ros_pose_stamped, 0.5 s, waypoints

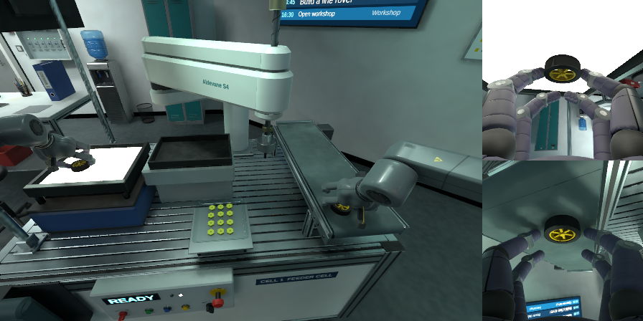R 583 -388 34, 59 -18 -79, 28 96 0, 75, tips 22 -47 176, 22 47 176, -22 46 176, -22 -46 176. L 864 587 62, 60 10 -79, -17 99 0, 58, tips 22 38 176, 22 -39 176, -22 -12 170, -22 13 170. Camera 138 -8 526, 81 -7 -58, -9 -100 0
right_pose: {position: {x: 0.5834, y: -0.3880, z: 0.0338}, orientation: {x: 0.135, y: 0.936, z: -0.047, w: 0.322}}
right_gripper: {position: 0.0749}
right_thumb: {thumb_x: 0.0221, thumb_y: -0.0470, thumb_z: 0.1760}
right_index: {index_x: 0.0221, index_y: 0.0471, index_z: 0.1763}
right_middle: {middle_x: -0.0221, middle_y: 0.0464, middle_z: 0.1760}
right_ring: {ring_x: -0.0221, ring_y: -0.0458, ring_z: 0.1761}
left_pose: {position: {x: 0.8642, y: 0.5873, z: 0.0622}, orientation: {x: -0.079, y: 0.943, z: 0.026, w: 0.322}}
left_gripper: {position: 0.0577}
left_thumb: {thumb_x: 0.0221, thumb_y: 0.0378, thumb_z: 0.1759}
left_index: {index_x: 0.0221, index_y: -0.0390, index_z: 0.1758}
left_middle: {middle_x: -0.0221, middle_y: -0.0125, middle_z: 0.1697}
left_ring: {ring_x: -0.0221, ring_y: 0.0125, ring_z: 0.1696}

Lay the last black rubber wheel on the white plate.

right_pose: {position: {x: 0.5829, y: -0.3882, z: 0.0339}, orientation: {x: 0.135, y: 0.936, z: -0.047, w: 0.322}}
right_gripper: {position: 0.0745}
right_thumb: {thumb_x: 0.0221, thumb_y: -0.0473, thumb_z: 0.1759}
right_index: {index_x: 0.0221, index_y: 0.0472, index_z: 0.1762}
right_middle: {middle_x: -0.0221, middle_y: 0.0462, middle_z: 0.1761}
right_ring: {ring_x: -0.0221, ring_y: -0.0462, ring_z: 0.1761}
left_pose: {position: {x: 0.8646, y: 0.5867, z: 0.0523}, orientation: {x: -0.079, y: 0.942, z: 0.027, w: 0.324}}
left_gripper: {position: 0.0625}
left_thumb: {thumb_x: 0.0221, thumb_y: 0.0409, thumb_z: 0.1760}
left_index: {index_x: 0.0221, index_y: -0.0424, index_z: 0.1760}
left_middle: {middle_x: -0.0221, middle_y: -0.0155, middle_z: 0.1702}
left_ring: {ring_x: -0.0221, ring_y: 0.0155, ring_z: 0.1701}
